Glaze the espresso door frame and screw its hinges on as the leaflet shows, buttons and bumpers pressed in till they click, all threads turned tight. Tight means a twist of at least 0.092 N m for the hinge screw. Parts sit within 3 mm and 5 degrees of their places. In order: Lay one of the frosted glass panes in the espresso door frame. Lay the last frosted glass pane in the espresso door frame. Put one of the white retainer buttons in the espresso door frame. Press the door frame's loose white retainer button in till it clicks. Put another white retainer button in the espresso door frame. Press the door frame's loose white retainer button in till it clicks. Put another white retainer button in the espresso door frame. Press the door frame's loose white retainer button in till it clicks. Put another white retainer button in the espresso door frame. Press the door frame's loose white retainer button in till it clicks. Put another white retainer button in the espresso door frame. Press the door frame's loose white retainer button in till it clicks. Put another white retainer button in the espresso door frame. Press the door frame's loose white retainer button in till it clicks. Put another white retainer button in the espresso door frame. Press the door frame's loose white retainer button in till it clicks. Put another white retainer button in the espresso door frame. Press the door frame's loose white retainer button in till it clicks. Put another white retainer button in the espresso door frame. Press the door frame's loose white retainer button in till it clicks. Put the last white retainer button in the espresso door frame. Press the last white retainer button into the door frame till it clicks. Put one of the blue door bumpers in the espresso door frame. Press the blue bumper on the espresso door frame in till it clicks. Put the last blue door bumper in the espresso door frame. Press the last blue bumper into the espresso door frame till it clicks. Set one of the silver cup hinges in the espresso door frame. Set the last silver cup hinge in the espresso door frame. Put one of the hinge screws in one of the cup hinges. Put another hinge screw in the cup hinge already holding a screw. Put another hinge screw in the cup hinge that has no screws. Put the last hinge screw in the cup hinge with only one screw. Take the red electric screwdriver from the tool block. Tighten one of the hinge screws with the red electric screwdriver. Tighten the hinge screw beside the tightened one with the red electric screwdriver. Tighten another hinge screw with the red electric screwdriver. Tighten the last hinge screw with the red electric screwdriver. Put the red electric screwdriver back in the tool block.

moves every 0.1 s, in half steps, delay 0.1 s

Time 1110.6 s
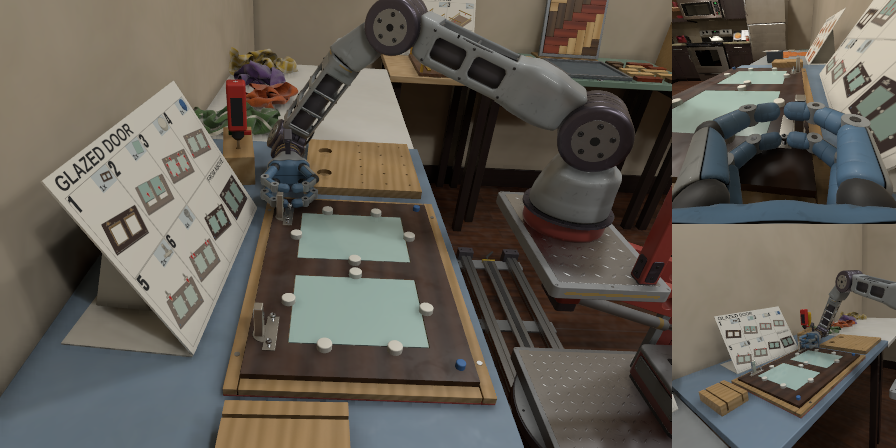C531 R481617471510511401401500490007t518488630i518510630m482512630r482488630e531539510

Rt500499500i500502500
hold
Rt500501500
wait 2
R500484500
R500466500
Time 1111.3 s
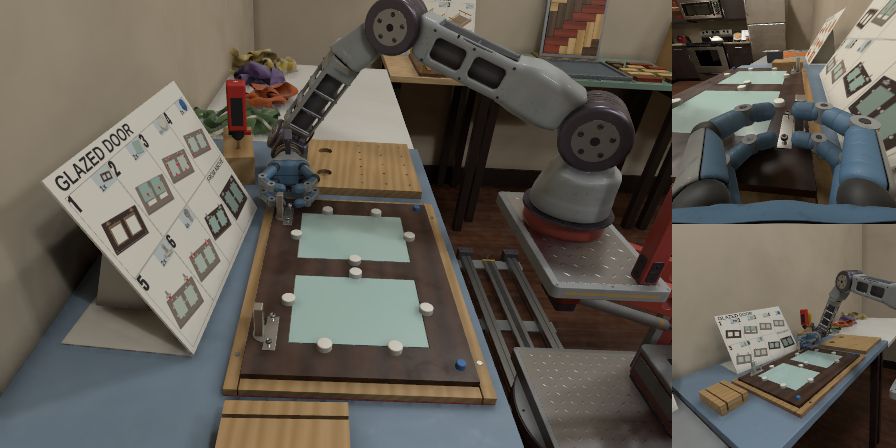C531 R481617471510511401401500490015t518485631i518516630m482515631r482484631e531539510

R500444500
R500434500
R500442500
R500464500
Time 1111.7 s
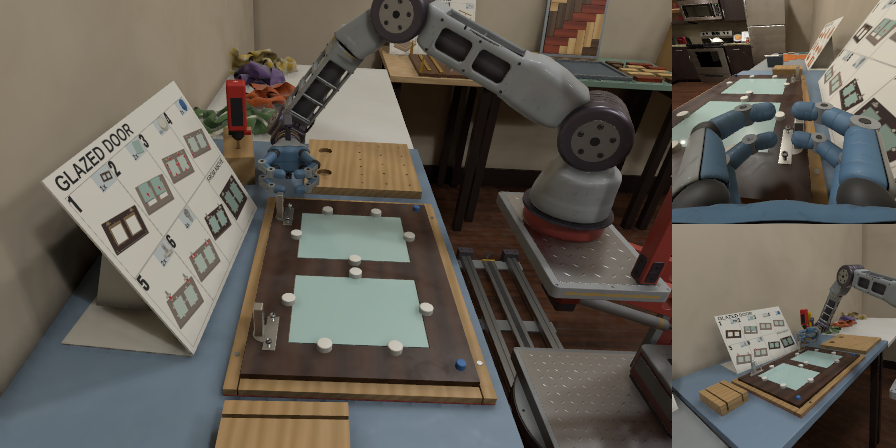C531 R481607471510511401401500490015t518485631i518516630m482515631r482484631e534531508

R497484500
hold
R500500500
hold
